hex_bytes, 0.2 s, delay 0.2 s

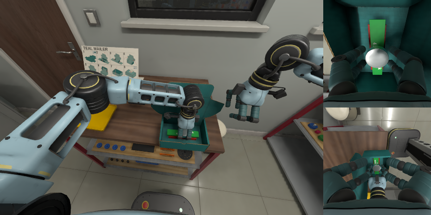R 259 335 262, -11 99 -2, -11 -3 -99, 34, tips 19 -25 109, 19 25 110, -19 25 109, -19 -25 110. L 100 490 279, 0 100 0, 9 0 100, 49, tips 19 33 131, 19 -32 131, -19 -34 131, -19 34 131. Base. Head 6 49. Camera 1288, 0 75 66, 100 0 0

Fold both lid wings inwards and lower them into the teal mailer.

800800800800800800B3480080080080080080080080080080080080080180074B8008008008ED800800800800800800800800800800800800800800800800800
